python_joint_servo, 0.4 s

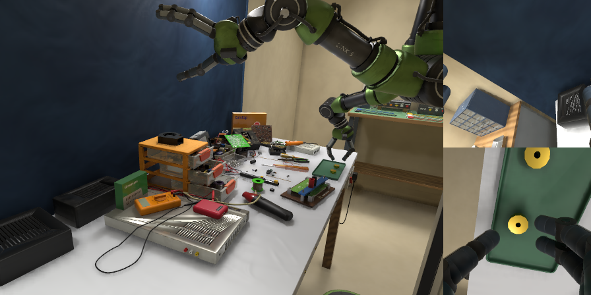R joints 31 -4 72 -28 -96 -44, 283 -402 60, 1 1 -100, 96 29 1, 34, tips 0 -26 145, 12 25 146, -12 25 146. L joints 35 -6 124 32 -75 7, 562 443 495, 93 35 -9, 12 -54 -83, 126, tips 0 75 145, 12 -74 147, -12 -74 147. Torso joints 833. Base. Camera 170 945 475, 45 -84 -30, -87 -49 3
right.servo_j([0.544, -0.075, 1.261, -0.493, -1.673, -0.770])
right.gripper.move(0.034)
right.move_thumb(0.000, -0.026, 0.145)
right.move_index(0.012, 0.025, 0.146)
right.move_middle(-0.012, 0.025, 0.146)
left.servo_j([0.606, -0.104, 2.157, 0.563, -1.307, 0.117])
left.gripper.move(0.126)
left.move_thumb(0.000, 0.075, 0.145)
left.move_index(0.012, -0.074, 0.147)
left.move_middle(-0.012, -0.074, 0.147)
torso.move(0.833)
base.move(0.000, 0.000, 0.000)

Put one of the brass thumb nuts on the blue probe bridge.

right.servo_j([0.549, -0.064, 1.240, -0.504, -1.663, -0.773])
left.servo_j([0.605, -0.104, 2.157, 0.563, -1.306, 0.117])
